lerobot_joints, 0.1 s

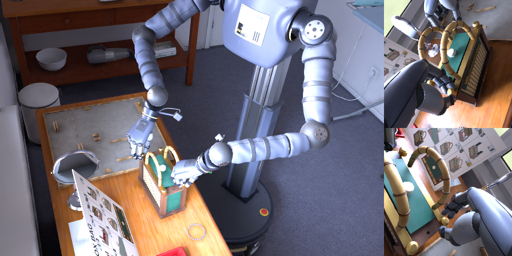R joints 48 29 -77 90 21 -60 60, 558 -77 146, 0 -1 -100, 98 20 0, 21, tips 14 28 124, 23 64 125, 6 65 126, -10 40 61, -22 40 55. L joints 37 33 -52 82 67 -53 -33, 547 123 146, 0 0 -100, -47 88 0, 7, tips 15 -36 123, 24 -59 125, 6 -57 125, -10 -43 56, -22 -41 51. Torso joints 899. Base. Camera 1247 684 1202, -58 -46 -67, -68 73 9
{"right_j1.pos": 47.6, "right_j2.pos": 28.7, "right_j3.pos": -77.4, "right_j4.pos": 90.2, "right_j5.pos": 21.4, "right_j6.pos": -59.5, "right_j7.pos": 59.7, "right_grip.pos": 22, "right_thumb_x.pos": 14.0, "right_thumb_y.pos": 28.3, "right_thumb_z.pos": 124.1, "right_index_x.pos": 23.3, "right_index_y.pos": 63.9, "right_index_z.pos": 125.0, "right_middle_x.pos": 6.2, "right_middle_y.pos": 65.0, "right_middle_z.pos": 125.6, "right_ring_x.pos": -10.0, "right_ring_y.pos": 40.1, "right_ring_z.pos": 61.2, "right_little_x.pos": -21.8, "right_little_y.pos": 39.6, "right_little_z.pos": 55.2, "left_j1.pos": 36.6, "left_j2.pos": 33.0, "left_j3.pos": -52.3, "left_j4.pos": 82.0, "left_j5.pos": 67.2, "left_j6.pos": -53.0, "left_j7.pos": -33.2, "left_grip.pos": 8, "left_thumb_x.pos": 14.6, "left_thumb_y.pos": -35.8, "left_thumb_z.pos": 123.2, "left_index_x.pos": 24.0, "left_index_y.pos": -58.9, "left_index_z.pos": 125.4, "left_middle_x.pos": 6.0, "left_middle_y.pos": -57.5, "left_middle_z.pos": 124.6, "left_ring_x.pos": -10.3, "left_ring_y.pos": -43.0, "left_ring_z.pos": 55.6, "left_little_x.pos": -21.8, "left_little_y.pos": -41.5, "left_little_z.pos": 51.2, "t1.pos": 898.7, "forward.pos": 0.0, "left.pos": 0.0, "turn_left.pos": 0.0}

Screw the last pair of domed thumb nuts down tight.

{"right_j1.pos": 50.7, "right_j2.pos": 31.5, "right_j3.pos": -80.8, "right_j4.pos": 89.6, "right_j5.pos": 29.1, "right_j6.pos": -49.7, "right_j7.pos": 48.1, "right_grip.pos": 22, "right_thumb_x.pos": 14.3, "right_thumb_y.pos": 27.5, "right_thumb_z.pos": 124.1, "right_index_x.pos": 23.8, "right_index_y.pos": 64.9, "right_index_z.pos": 125.0, "right_middle_x.pos": 6.3, "right_middle_y.pos": 64.8, "right_middle_z.pos": 125.6, "right_ring_x.pos": -10.0, "right_ring_y.pos": 40.1, "right_ring_z.pos": 63.2, "right_little_x.pos": -20.7, "right_little_y.pos": 38.9, "right_little_z.pos": 58.3, "left_j1.pos": 36.7, "left_j2.pos": 33.0, "left_j3.pos": -52.3, "left_j4.pos": 82.2, "left_j5.pos": 67.1, "left_j6.pos": -53.2, "left_j7.pos": -33.0, "left_grip.pos": 0, "left_thumb_x.pos": 18.0, "left_thumb_y.pos": -58.4, "left_thumb_z.pos": 113.3, "left_index_x.pos": 20.8, "left_index_y.pos": -44.8, "left_index_z.pos": 119.6, "left_middle_x.pos": 5.7, "left_middle_y.pos": -46.9, "left_middle_z.pos": 119.1, "left_ring_x.pos": -10.7, "left_ring_y.pos": -42.5, "left_ring_z.pos": 56.1, "left_little_x.pos": -21.0, "left_little_y.pos": -40.6, "left_little_z.pos": 51.9, "t1.pos": 899.6, "forward.pos": 0.0, "left.pos": 0.0, "turn_left.pos": 0.0}
